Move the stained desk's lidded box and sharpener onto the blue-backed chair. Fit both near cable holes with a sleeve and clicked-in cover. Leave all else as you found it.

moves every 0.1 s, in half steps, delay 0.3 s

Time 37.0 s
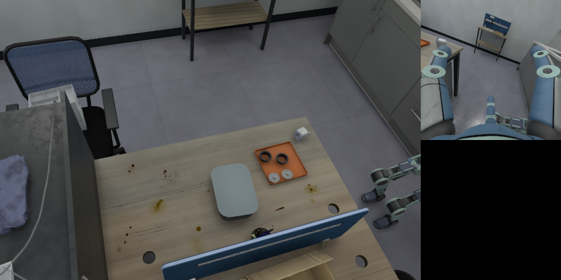C555 R767829461455507589588521542142t500418647i571541647m429541647e807749446

hold
B501499499
B505496495
B510493491
B515489486
B519485481
B524482477
B528479473
B532476469
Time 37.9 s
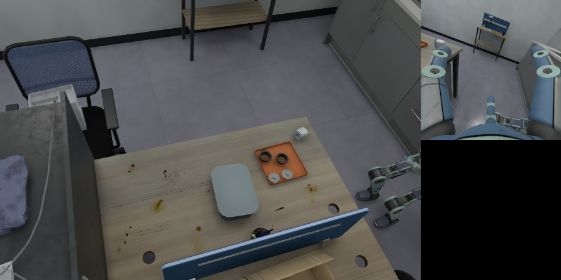C555 R762829465458507590589521540142t500418647i571541647m429541647e802749449

B535472465
B538469463
B541467460
B544466457
B546464454
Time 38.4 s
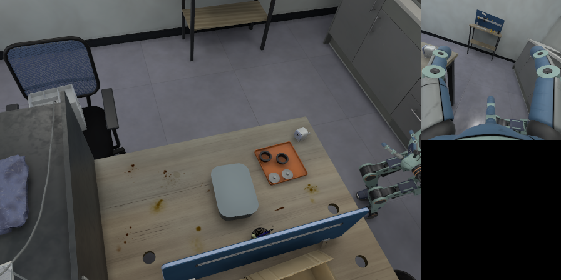C555 R738829485469507595593521529142t500418647i571541647m429541647e773749466

B548462453
B549460452
B550459450
B550459450
B550460450
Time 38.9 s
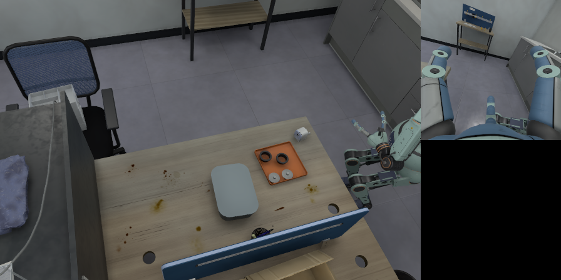C555 R709829517486507599597521512142t500418647i571541647m429541647e740749494

B551460450
B550460450
B549461452
B546463454
B544464456
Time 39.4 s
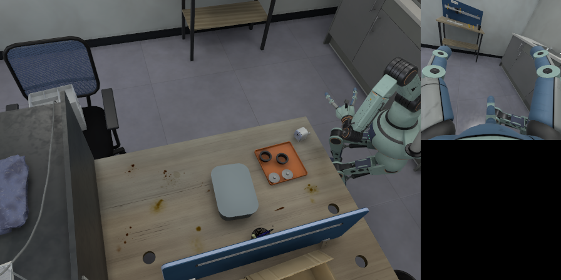C555 R687829554503507600598521496142t500418647i571541647m429541647e715749522

B542467459
B539469462
B536471464
B533474467
B530478471
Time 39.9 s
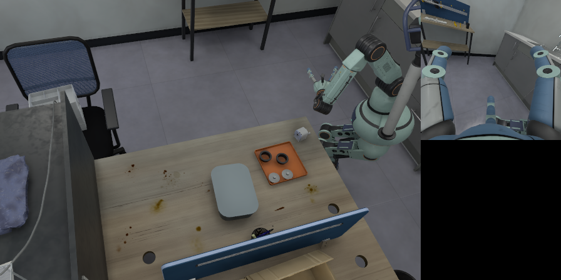C555 R671829595520507598595521479142t500418647i571541647m429541647e693749558

B525481476
B520484480
B516488484
B512492489
B507495494
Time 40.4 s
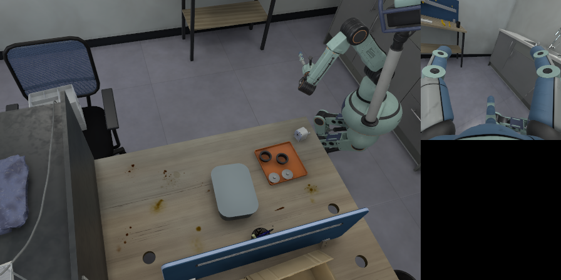C555 R664829624532507595592521467142t500418647i571541647m429541647e682749585

hold
B503499503
B508498508
B514497513
B519495517
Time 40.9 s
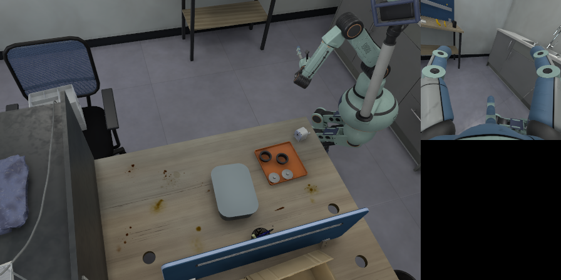C555 R663829634535507593591521464142t500418647i571541647m429541647e679749593

B524494521
B529493526
B533492531
B538491535
B542491539
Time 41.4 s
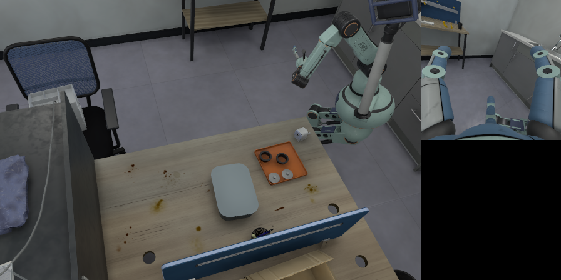C555 R656829635530507595593521469142t500418647i571541647m429541647e674749596

B547490543
B550489547
B554488550
B557488553
B560487555
